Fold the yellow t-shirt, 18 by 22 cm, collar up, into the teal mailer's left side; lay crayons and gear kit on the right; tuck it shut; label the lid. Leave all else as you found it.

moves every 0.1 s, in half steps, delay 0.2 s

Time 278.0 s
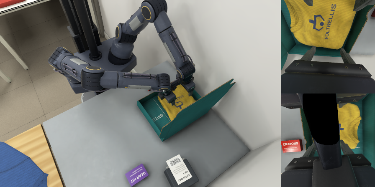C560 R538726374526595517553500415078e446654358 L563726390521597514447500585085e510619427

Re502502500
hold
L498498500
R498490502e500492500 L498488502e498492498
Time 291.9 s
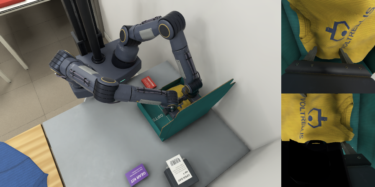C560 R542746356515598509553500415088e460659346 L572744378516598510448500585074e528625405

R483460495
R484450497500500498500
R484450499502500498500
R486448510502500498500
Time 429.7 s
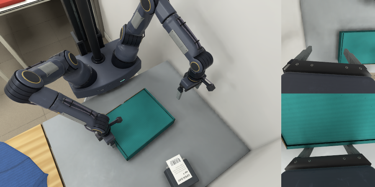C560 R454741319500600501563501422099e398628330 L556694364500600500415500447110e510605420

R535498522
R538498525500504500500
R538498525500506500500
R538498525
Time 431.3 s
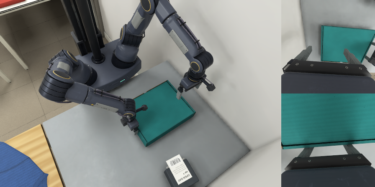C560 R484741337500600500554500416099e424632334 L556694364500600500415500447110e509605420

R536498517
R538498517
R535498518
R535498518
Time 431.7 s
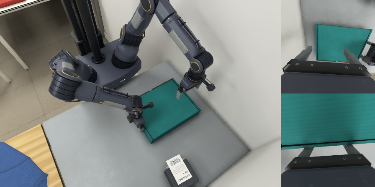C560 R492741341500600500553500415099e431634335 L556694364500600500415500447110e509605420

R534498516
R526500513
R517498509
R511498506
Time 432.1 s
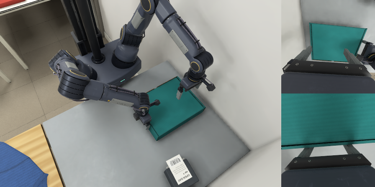C560 R500741345500600500553500415099e437636337 L556694364500600500415500447110e509605420

R509498506
R511498506
R511498506
hold
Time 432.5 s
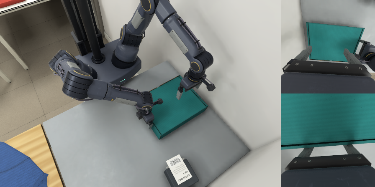C560 R503741346500600500553500415099e439637338 L556694364500600500415500447110e510605420

hold
R498500502
hold
hold
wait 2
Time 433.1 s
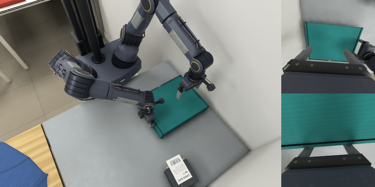C560 R505741347500600500553500415099e441637339 L556694364500600500415500447110e510605420

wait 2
R487492492498500500491
R477486482496498497481
R474484477496498497500
R476486477496498497478
R480484478491490492500
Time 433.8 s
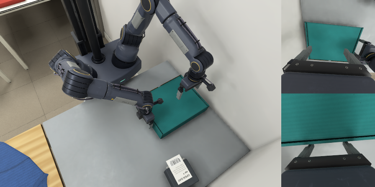C560 R502740345501600499554498416095e438635338 L556694364500600500415500447110e510605420

R485482479488480486493e465482494
R489480480489476484500
R489480480488474486492
R489478482486474485500
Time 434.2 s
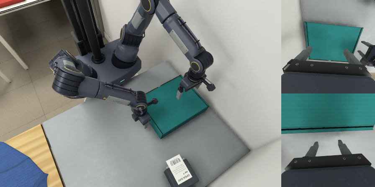C560 R499736340508600494560490421066e431631337 L556694364500600500415500447110e510605420

R489478482487474483493
R489480482489476484500
R489480482489476484493
R491480482487476483500
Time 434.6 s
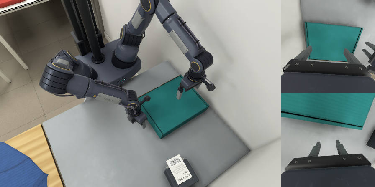C560 R496732336521597487572476435051e423626337 L556694364500600500415500447110e510605420

R491478482487476483493
R489478482489474484500
R489478482489474484493
R489480484487476483500
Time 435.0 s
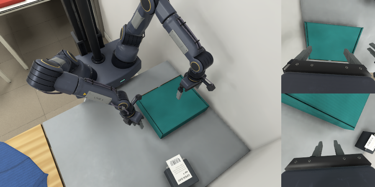C560 R495728331535592483579461452037e415622338 L556694364500600500415500447110e510605420

R490480486488478486500
R494486491494486491500
hold
hold
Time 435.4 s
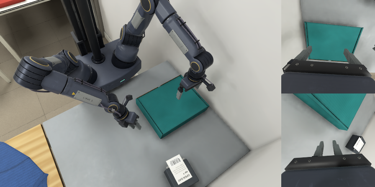C560 R492723327549586483581448471030e406620338 L556694364500600500415500447110e510605420

hold
hold
hold
R501500504
R508500512503498496500
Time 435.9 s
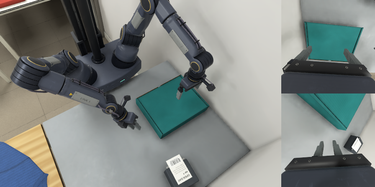C560 R492723327551585484580447473030e405620338 L556694364500600500415500447110e510605420

R517502519507496493500e507508493
R528502525512494488500e514508492
R539500531515494484500e519510493
R549496533516494478500e524512492
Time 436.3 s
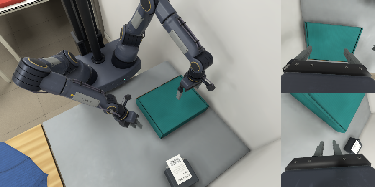C560 R495723330554583488579445473030e406621338 L556694364500600500415500447110e510605420

R558490531517496475500e528516493
R562484519514500470500
R568480506508504465500e534520492
R567478490504510464500e538520493
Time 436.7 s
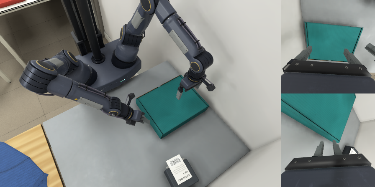C560 R507722336567574500570436468030e411623337 L556694364500600500415500447110e510605420

R564476469498518465500e540520495
R553476453490524468500e539520497
R540480438485530473500e539520499
R526486425480534478500e540520501
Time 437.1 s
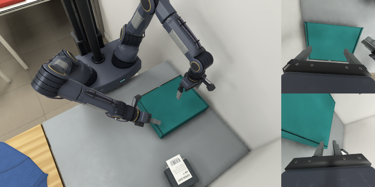C560 R521718332584554493548421462030e419627335 L556694364500600500415500447110e509605420

R512492419477538484500e540520503
R498496420475538490500e536518504
R485500424474536497500e534516504
R477502433475534502500e530514505
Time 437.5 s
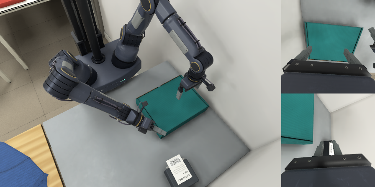C560 R526716315585538464526410466030e427631335 L556694364500600500415500447110e510605420

R473502444479530504500e526514505
R473504457483526505500e520512504
R479500470487520504500e516508503
R485502483493512503500
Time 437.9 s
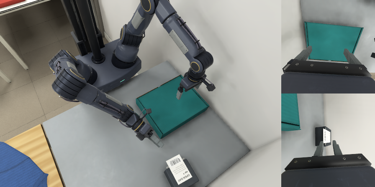C560 R521716301573531439521405476030e433634336 L556694364500600500415500447110e510605420

hold
hold
hold
hold
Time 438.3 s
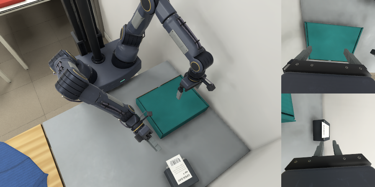C560 R519717298568529432521404479030e435635337 L556694364500600500415500447110e509605420

R511512494496500497500
R524526488493500495500
R529532487493500495500
R528530489493500493500
R528530489493500493500
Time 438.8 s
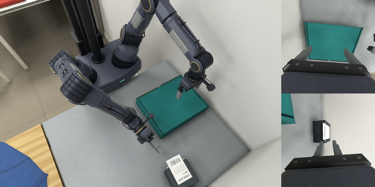C560 R523721296568526432518403482030e438639336 L556694364500600500415500447110e510605420

R524530488493500493500
R515518495
R502504498
hold
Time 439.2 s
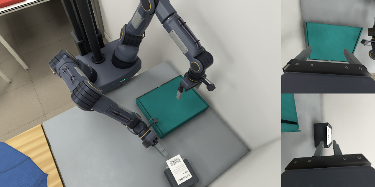C560 R529727293569519431514402486030e444650334 L556694364500600500415500447110e509605420

hold
R505500493498500498497
R515502484495500495494
R518504481493500493500
R515504482493500495493e507532493
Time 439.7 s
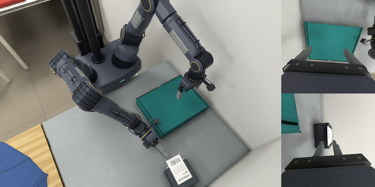C560 R530728293570518430513402487030e445652334 L556694364500600500415500447110e509605420

R513502486
R508500491498500498500
R507500495
R507498493500500500495
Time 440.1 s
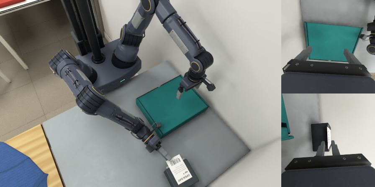C560 R533729288570513430509401491021e447657333 L556694364500600500415500447110e510605420

R507498493
R505498495
hold
R500498500
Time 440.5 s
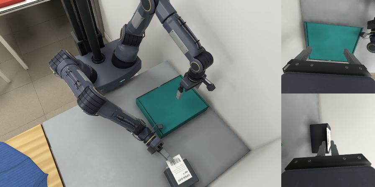C560 R535729287570512430509401491016e448659334 L556694364500600500415500447110e510605420

hold
hold
R498498502500500500493
hold
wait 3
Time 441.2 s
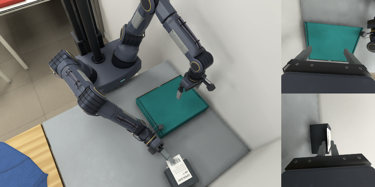C560 R536729286570513430509401491016e448659334 L556694364500600500415500447110e510605420

hold
R498498500500500500492
hold
hold
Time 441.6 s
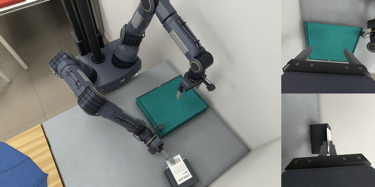C560 R536729286570512430509401491003e448659334 L556694364500600500415500447110e510605420

hold
R498502500504500503500
R498500500506500503500
R498496500506500503500
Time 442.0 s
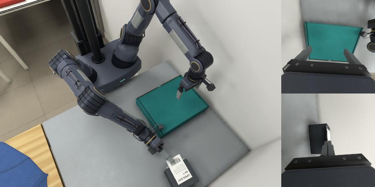C560 R536728286570511430508401492000e448659334 L556694364500600500415500447110e510605420

R498494500506500503500
R498490500504500503500
R500490502504500503500
R500488502506500503500
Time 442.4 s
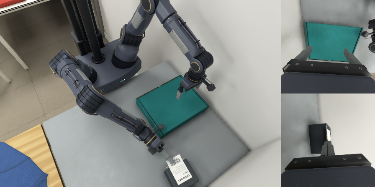C560 R536728286570516430510401488000e447657334 L556694364500600500415500447110e510605420

R500488500508500503500
R498488500508500503500
R498486500508500503500
R500486500509500506500
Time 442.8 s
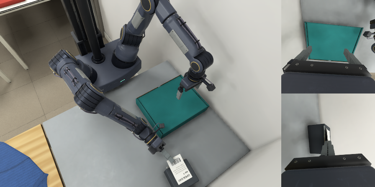C560 R536725286570520431512402484000e446653334 L556694364500600500415500447110e510605420

R500488500509500506500
R498488498508500503500
R498490500508500503500
hold
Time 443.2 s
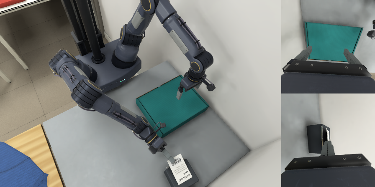C560 R536723286569527433516404477000e445649335 L556694364500600500415500447110e510605420

R500496502
hold
hold
R498494500502500500500
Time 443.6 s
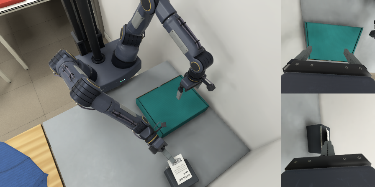C560 R536722286568530433517405475000e444647336 L556694364500600500415500447110e510605420

R498490500504500501500
R498488500504500503500
R498488500504500503500
R500488498504500501500
